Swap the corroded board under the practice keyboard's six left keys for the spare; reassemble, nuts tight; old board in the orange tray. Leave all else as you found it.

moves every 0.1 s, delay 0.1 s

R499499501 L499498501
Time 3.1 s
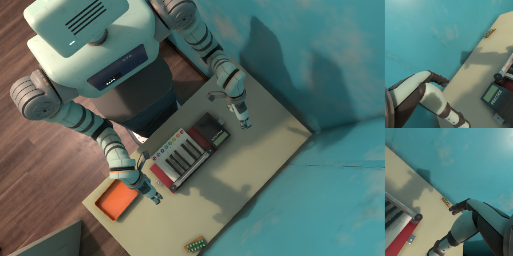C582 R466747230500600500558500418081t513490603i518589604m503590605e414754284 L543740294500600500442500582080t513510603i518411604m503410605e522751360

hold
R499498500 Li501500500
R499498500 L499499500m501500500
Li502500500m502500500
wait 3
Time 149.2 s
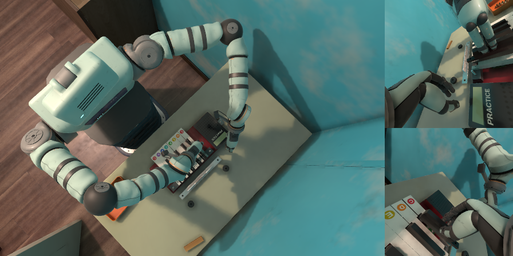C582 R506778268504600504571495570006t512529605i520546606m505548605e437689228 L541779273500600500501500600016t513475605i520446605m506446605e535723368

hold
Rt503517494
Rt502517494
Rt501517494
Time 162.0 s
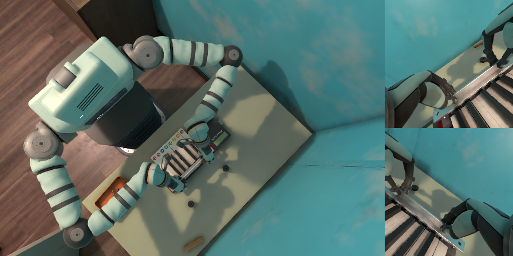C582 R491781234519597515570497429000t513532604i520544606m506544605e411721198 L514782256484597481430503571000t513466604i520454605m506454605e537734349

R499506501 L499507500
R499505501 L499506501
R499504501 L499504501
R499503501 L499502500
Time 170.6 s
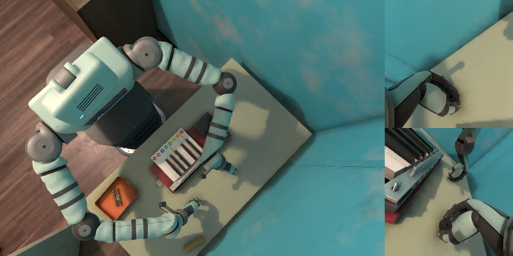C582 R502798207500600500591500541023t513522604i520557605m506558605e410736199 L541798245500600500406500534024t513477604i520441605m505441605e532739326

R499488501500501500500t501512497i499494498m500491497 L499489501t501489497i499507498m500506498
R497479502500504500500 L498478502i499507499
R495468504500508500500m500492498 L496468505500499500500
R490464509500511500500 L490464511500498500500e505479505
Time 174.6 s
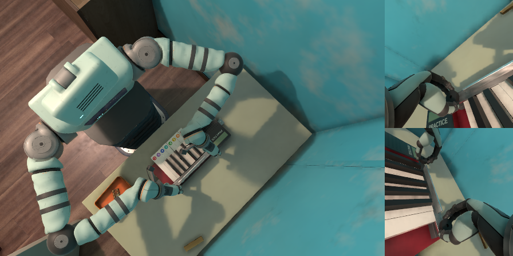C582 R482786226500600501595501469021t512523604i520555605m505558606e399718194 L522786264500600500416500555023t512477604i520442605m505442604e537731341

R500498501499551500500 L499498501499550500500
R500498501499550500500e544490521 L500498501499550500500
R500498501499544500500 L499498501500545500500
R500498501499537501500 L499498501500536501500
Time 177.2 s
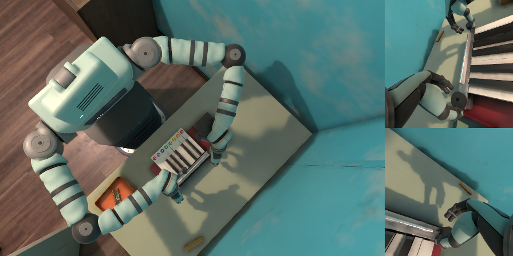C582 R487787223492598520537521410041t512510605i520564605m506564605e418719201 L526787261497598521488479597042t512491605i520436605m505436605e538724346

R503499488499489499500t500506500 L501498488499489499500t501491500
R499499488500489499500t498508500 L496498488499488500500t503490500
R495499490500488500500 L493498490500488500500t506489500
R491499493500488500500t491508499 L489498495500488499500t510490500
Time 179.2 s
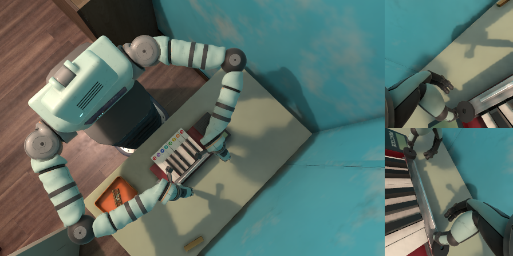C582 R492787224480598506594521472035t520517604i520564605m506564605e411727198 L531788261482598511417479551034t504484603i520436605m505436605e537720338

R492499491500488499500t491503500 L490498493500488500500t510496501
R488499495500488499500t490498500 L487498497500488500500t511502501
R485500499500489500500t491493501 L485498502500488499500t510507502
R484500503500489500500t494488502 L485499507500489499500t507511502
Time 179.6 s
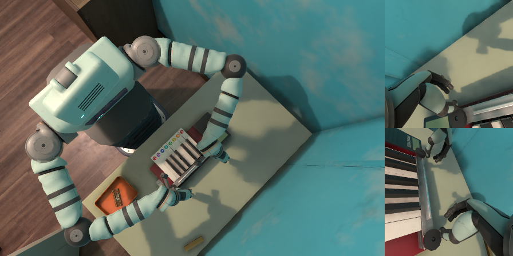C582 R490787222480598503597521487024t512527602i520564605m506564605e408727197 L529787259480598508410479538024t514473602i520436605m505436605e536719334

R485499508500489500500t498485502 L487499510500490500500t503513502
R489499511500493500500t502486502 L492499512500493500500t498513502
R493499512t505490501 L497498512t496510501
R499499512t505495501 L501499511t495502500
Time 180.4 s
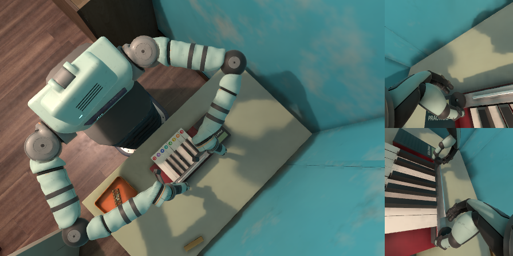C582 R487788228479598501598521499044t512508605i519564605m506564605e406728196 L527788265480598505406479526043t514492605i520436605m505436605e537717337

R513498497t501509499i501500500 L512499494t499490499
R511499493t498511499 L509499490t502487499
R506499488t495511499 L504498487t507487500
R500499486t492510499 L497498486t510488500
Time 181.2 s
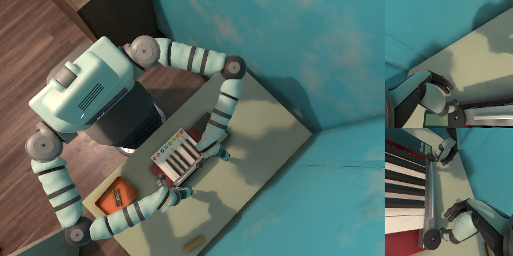C582 R489787222479598501598521499025t509527602i520564605m506564605e406728196 L528788259480598505406479526025t517474603i520436605m505436605e536718332

R485499505t498487502 L487498508t502511502
R488499509t502487502 L491498511t499511501
R492498511t505489502 L496498512t496509501
R498499512t507493501 L501499511t495506500
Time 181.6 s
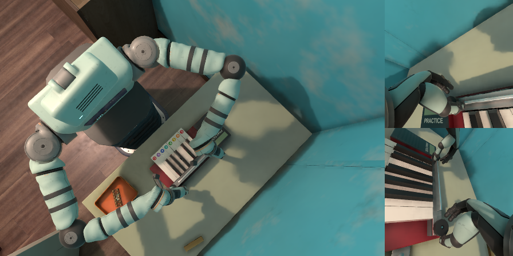C582 R485788224479598501598521499038t506514604i520564605m506564605e403728195 L524788262480598505406480526035t520485604i520436605m505436605e536718333

R504499511t505499500 L506499509t494502500
R508499508t504503500 L509499506t495499500
R510499506t503505500i500499500 L512498502t495496500
R511498502t502507499 L512498498t497494500
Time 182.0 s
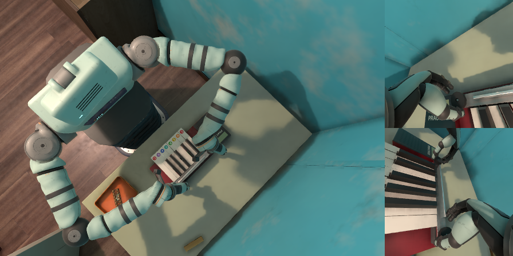C582 R487788228479598501598521499044t512508605i520565605m506564605e406728196 L527788266480598505406479526043t514492605i520436605m505436605e537717337

R512498497t501509499 L512499494t499490500
R511499492t498510499 L509499490t502488499
R507499488t496510499 L504498487t506487500
R500499486t492508499 L497498487t510488500
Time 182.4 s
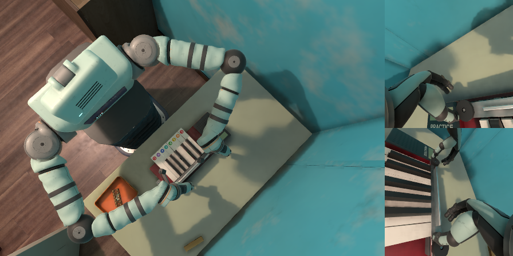C582 R492787228479598501598521499038t520514604i520564605m506564605e410729198 L531788264480598505406479527039t503488604i520436605m505436605e537718337

R494500486t490504500 L491499488t513492500
R489500489t490499500 L486499491t516497501
R485500492t491494501 L484499496t514505501
R483500498t493489502 L484499502t509509502
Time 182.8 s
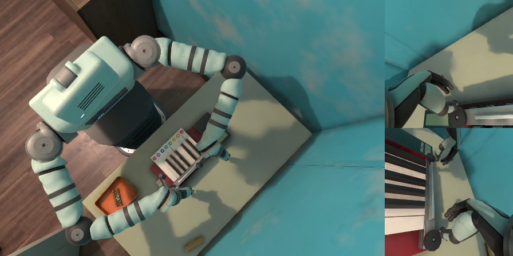C582 R490787223479598501598521499025t512527602i520564605m506564605e408729197 L529788260480598505406479526024t514473602i520436605m505436605e536718333

R484499504t498486502 L486499508t504511502
R488498509t501486502 L490498511t499511502
R492499511t505489501 L495498511t497508501
R496499507t506494501 L498499507t495506500
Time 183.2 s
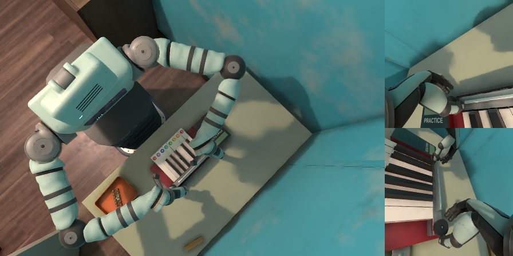C582 R484788225479598501598521499040t508512604i520564605m506564605e403729195 L524787263480598505406480526036t520485605i520436605m505436605e536718334

R499499502t505501500 Lt494503500
Rt503504500 Lt493503500
Lt492502500
R499498502t501503500 L500499502t492502500
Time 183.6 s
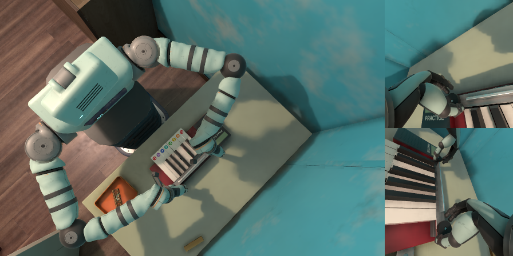C582 R484788225479598501598521499040t512512605i520564605m506564605e403729195 L524788263480598505406479526036t517485604i520436605m505436605e536718335

R501498506t501503500 L502499506t492502500
R504498509 L506499509t491502500
R508498509t501503500 L510499507
R511498507 L511498503
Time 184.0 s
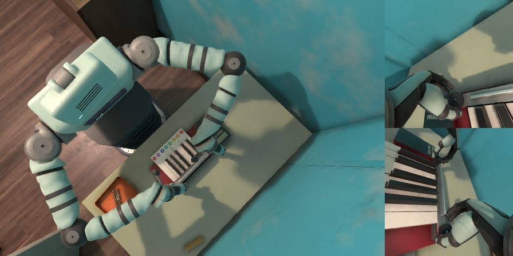C582 R485788227479598501598521499041t512511605i520565605m506564605e405729196 L526788265480598505406479526039t509489605i520436605m505436605e537717337

R512499503t501507499 L512498499t499497500
R512499498 L511499495t502495500
R510498493t497509499 L507500491t504495500
R507499489t495508499 L503499488t506494500
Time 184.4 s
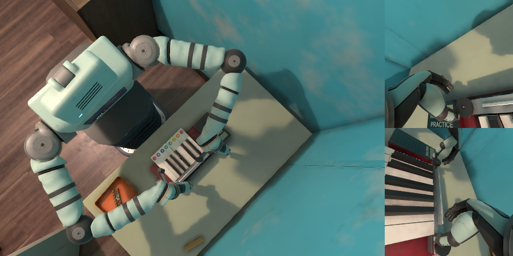C582 R491788228479598501598521499038t519514604i520564605m506564605e410729198 L531788264480598505406479526040t504489604i520436605m505436605e537718337

R502499487t492506499 L498499488t509494500
R496500487t490502499 L493499488t512495500
R490500488t491498500 L488498490t516497501
R486500491t493495501 L484498494t517503502
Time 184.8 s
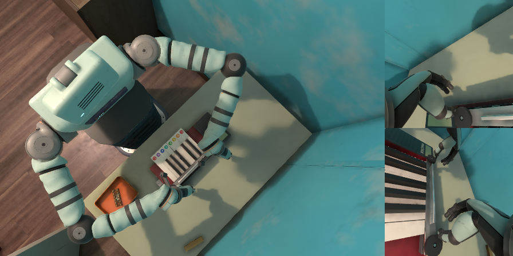C582 R491788224479598501598521499027t513525602i520564605m506564605e408729197 L531788260480598505406479527026t508475602i520436605m505436605e536718334

R484499497t495491502 L482499500t513509502
R484499502t499488502 L484499506t506512502
R487499507t502487502 L489498510t501511501
R491498510t504489501 L494498511t494504501
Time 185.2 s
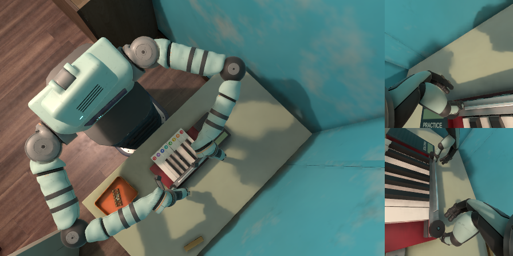C582 R486788222479598501598521499033t506518604i520564605m506564605e404729196 L525788261480598505406479526035t521484604i520436605m505436605e536718333

R496499511t506493501 L499499511t493500500
R500499510t505499500 L503499510t493499500
R504499509t503503500 L507499508t493500500
R507499508t501504500 L511499505t493498500
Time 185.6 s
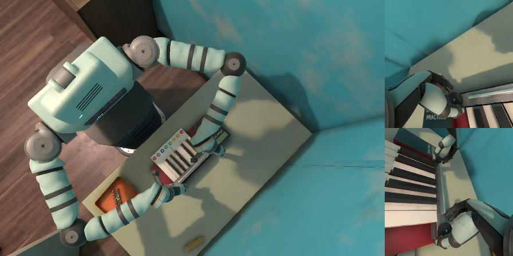C582 R485788227479598501598521499042t512511605i520565605m506564605e405729196 L525788265480598505406479526040t515490605i520436605m505436605e537718337

R505498506t501504500 L513499502t495495499
Rt501506499 L513499498t497492499
Rt501508499 Lt500490499
L503498498t504489500
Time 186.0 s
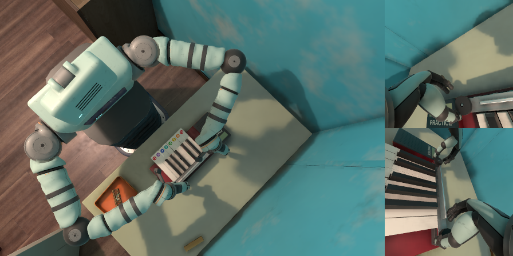C582 R487788228479598500598521499042t513510605i520565605m506564605e407729197 L530788265480598505406479526042t506491604i520436605m505436605e537718338

Rt500509499 Lt506489500
Ri501498500 Lt507489500
Rt499504500i501500500m500498500 Lt508493500i500501500m500501500
R501496500t499505500i500498500 L500496499t507496500i500502500
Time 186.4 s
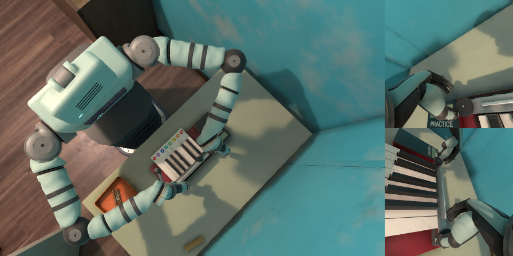C582 R487788229479598500598521499041t514511604i520565605m506564605e407729197 L530788265480598505406479526037t506486604i520436605m505436605e537718338

R501493500t499509499i500496499m500497499 L500493498t507493500i499504500m500503500
R500488500t500515498i499494499m499495499 L500487498t506488499i499506499m500505499
R499484500t500516498i500494500 L498483498t507498501i500499500m500500501
R498488499500497499500t499514498i500495500m500495499 L491488499499500495500t506501500
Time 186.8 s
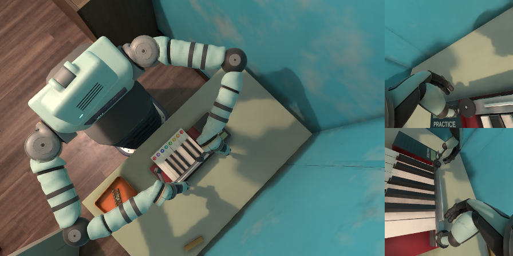C582 R487784229479598501598521499025t514522603i519560605m505559604e407727196 L530784265480598505406479526026t512479604i520441605m505440605e537716339

R497494499500494498500t499494501i501503501m500504501 L483494499498500490500t502504500
R496497499501490497500 L480496499497500487500t500502500m500499500
R495498498502486496500 L480497499496500487500
R495498498502484496500i500501500 L486503500497500492500t499501500
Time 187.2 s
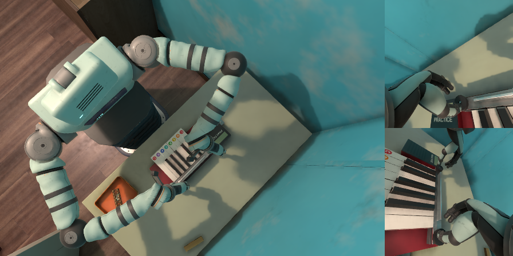C582 R486783228483599499598516514033t513517604i520562605m505562605e403728195 L523782264497600501404497527033t513483604i520438605m505438606e536714333

R495498498501484495500 L495508501
R495499498502485495500 L499508501
R496498499502484496500 L499506501
R495498499501484496500 L499503501
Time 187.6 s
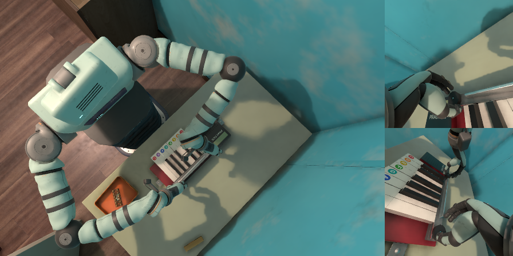C582 R485782227491600499592509537035t513516604i520563605m505563605e398731194 L522786264500600500404500527033t513484604i520438605m505438605e536717331

R494498499502484495500
R494498499502484495500
R494498500502484496500
R494498501501487497500i501493499
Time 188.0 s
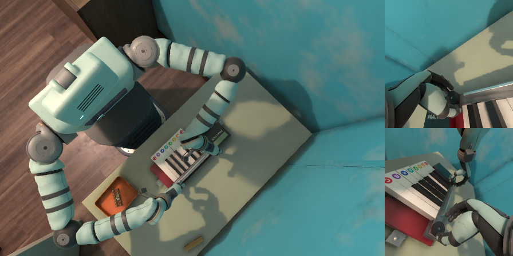C582 R484782225498600500582502558037t513516604i518568606m505563605e395735194 L522787264499600500404500527033t513484604i520438605m505438605e536717331

R494499502501491498500i503491499
R495503503500494499500i503490499
R495508504i504488499
R495510504i504488499
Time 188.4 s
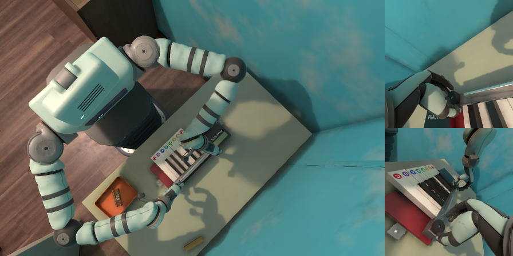C582 R484784225501600500577499564036t513516604i517566605m505563605e395737194 L522786264500600500404500527033t513484604i520438605m505438605e536717331

R495509504
R497503502500499501500i502497499
Ri500504500
R500500500i500505501
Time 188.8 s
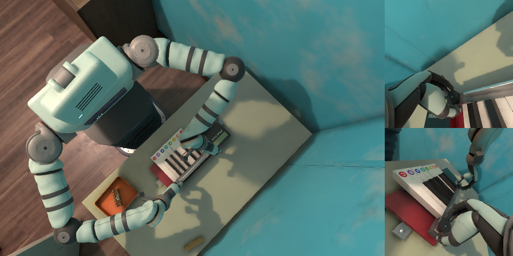C582 R482786226500600500576500565033t513516604i521558604m505563605e395739194 L522786264500600500404500527033t513484604i520438605m505438605e536717331

Ri499504501
hold
Ri499502500
Ri499502500
L500499501
hold
Ri499503500
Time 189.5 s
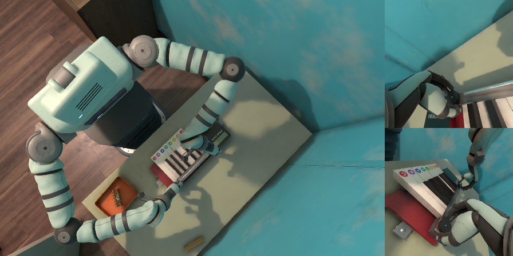C582 R482787225500600500576500565034t513516604i520562605m505563605e395739194 L522786264500600500404500527033t513484604i520438605m505438605e536717331

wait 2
Rt500505500i500496500m500495500 Lt500495500i500505500m500505500
hold
Rt500505500i500496500m500495500 Li500505500m500506500
Rt500504500i500496500m500495500 L500498501t500496500i500505500m500505500
Rt500499500i500496500m500495500 Lt500496499i500503499m500503499
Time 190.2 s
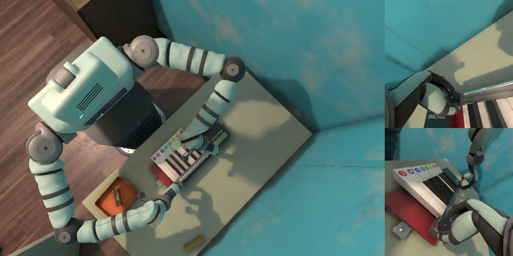C582 R483787225500600500576500565026t513520605i520558605m505558605e395739194 L522787264500600500404500527025t513480604i520442606m505442606e536717331

Rt500511497i499496499m500496498 Lt501481494i499509497m500509496
Rt502525491i499489496m500490495 Lt503469488i498515495m499515493
Rt504536484i498484494m500485492 Lt504465484i497517494m499516492
R499498501500506500500i498484494 L499498501500507499500t504465484i497517494m499518492
R499498502500520500500t504534484i497482494m499484493 L499498501500521499500i497517494
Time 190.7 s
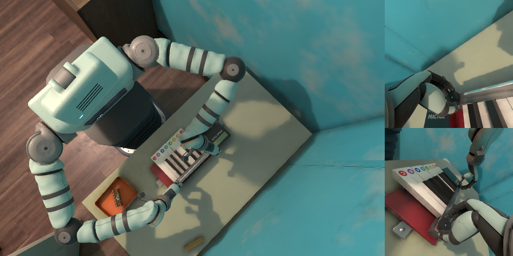C582 R483787225500600500577500564021t513523604i520556605m506555604e394738194 L522787264500600500404500529020t513478604i520445605m505444605e536717333

R499498502500532500500 L500498501500534500500e505503530
R499498502500540500500t506534484 L500498501500544501500
R499498502500545500500 L500498501500549501500
R500498501500547500500 L500498501499551500500
